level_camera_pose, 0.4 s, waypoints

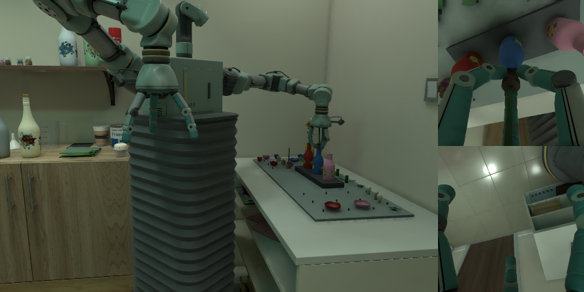R -135 109 738, 0 100 0, 65 0 76, 142, tips 0 -82 147, 71 41 147, -71 41 147. L 469 284 1523, 0 100 0, 33 0 -94, 15, tips 0 17 145, 13 -7 145, -13 -7 144. Base. Camera 451, 0 19 98, 100 -1 0
R466527434500600500565500576142t500500500i500500500m500500500 L617571631500600500533500406015t500500500i500500500m500500500 B500500500

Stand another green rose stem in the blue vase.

L617572630500600500533500406020t500503500i503498500m497498499
